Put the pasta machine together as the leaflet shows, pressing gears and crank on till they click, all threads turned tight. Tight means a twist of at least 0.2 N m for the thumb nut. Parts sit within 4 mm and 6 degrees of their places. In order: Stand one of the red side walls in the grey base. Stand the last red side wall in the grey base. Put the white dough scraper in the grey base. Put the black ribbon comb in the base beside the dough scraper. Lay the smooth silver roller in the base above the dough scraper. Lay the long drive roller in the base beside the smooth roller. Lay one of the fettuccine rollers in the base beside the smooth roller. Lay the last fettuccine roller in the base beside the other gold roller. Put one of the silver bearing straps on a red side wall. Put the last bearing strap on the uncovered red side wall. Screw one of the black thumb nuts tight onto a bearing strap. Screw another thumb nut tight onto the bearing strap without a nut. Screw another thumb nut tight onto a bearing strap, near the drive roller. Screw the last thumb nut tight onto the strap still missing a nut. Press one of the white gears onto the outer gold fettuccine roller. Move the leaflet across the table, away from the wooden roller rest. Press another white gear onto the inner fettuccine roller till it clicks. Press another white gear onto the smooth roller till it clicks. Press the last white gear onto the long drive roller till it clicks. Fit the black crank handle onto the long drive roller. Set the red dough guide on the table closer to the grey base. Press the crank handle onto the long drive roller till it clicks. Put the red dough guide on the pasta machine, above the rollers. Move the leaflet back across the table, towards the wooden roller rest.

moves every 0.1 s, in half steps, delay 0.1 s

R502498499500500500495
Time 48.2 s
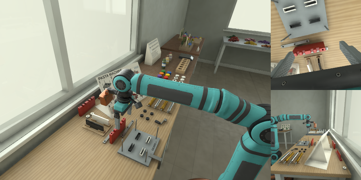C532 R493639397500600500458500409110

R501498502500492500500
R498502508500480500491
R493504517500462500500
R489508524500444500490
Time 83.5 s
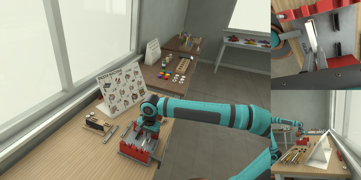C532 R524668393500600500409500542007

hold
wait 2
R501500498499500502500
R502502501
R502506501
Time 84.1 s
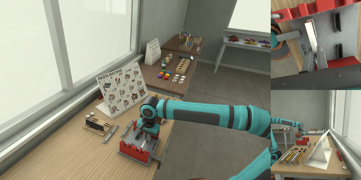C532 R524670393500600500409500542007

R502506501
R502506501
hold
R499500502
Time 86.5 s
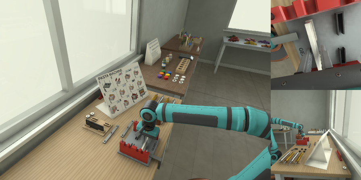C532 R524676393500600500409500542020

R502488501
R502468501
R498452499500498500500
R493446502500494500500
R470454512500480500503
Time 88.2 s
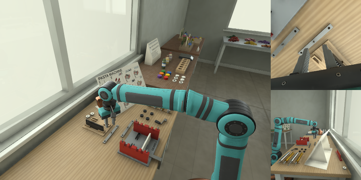C532 R470664415500600500421500438032

R394498545500438500500
R418502533500450500500
R448510521499468502500
R474512511499484502500
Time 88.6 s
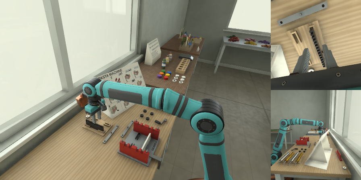C532 R450664423501600500452500412032

hold
hold
hold
R512490495
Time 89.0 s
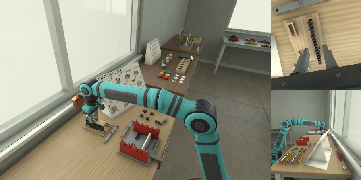C532 R446666424500600500458500409032

R524484488
R541482480
R550486477502500501500
R557492475
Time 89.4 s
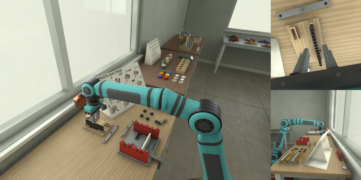C532 R451664422500600500458500409032

R557498475
R545506480
R531512486
R514512494
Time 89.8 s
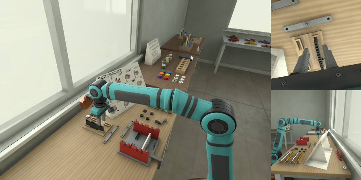C532 R460664418500600500458500409032

hold
hold
hold
R488488505
R476482512
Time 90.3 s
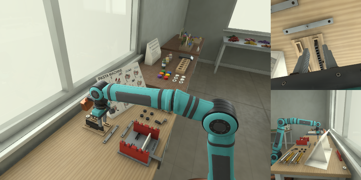C532 R461666418500600500458500409032

R459482521
R449490525
R442496529
R440498529
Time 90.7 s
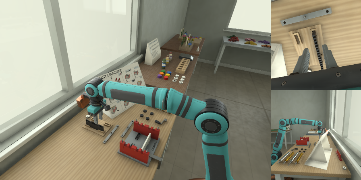C532 R453663421500600500458500409032

R452506524
R471512515
R488510507
hold
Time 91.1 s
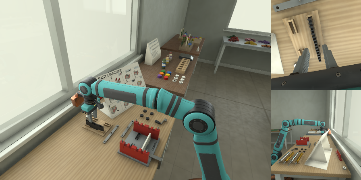C532 R445665425500600500458500409032

hold
hold
R514490494
R527486487
R541484480
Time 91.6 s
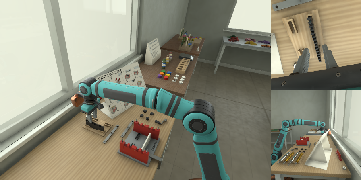C532 R445665425500600500458500409032

R548490476
R555494474
R556498472
R544504477
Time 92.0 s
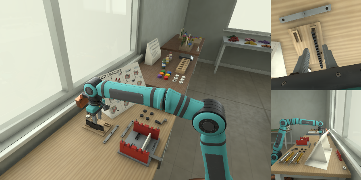C532 R454664421500600500458500409032

R529512485
R514512494
hold
hold
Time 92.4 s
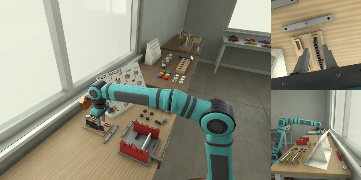C532 R459665418500600500458500409032

hold
R488490505
R474484511
R454484522
R442490529
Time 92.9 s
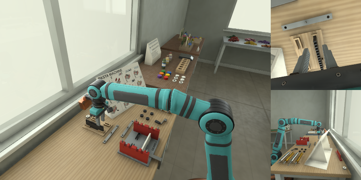C532 R457664419500600500458500409032

R439494532
R442496529
R442496529
R439498531
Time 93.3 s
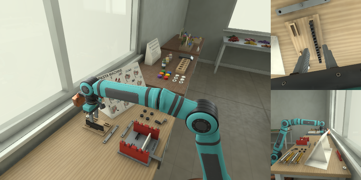C532 R446663424500600500458500409032

R449506525
R469514514
hold
R500502500499502502500
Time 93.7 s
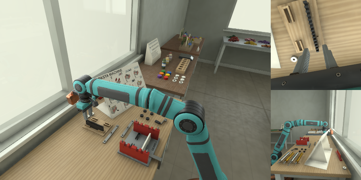C532 R437665429500600500458500409032

R502498501
hold
hold
R509490496
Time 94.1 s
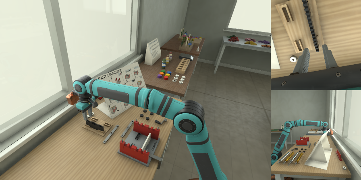C532 R436665429500600500457500410032

R517486490
R529484485500498500500
R537490481
R543494481
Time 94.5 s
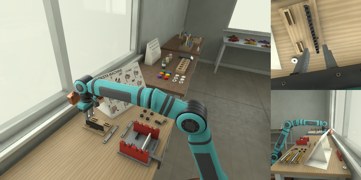C532 R440664427500600500458500409032

R543498479
R534504485
R519512491
R507512496
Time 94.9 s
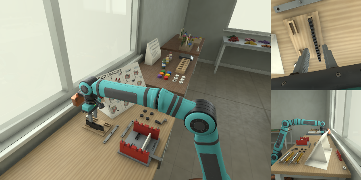C532 R446664424499600500458500409032

R502506499
hold
hold
R502510501500500500497
R502524501
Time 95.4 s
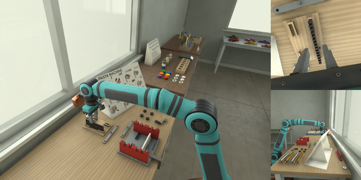C532 R446666424500600500458500409032

R502540501500500500493
R502546499500500500491
R502544499
R502534499
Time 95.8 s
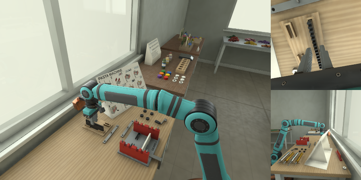C532 R446672424500600500458500409020

R502520499
hold
hold
R502496501500500500480
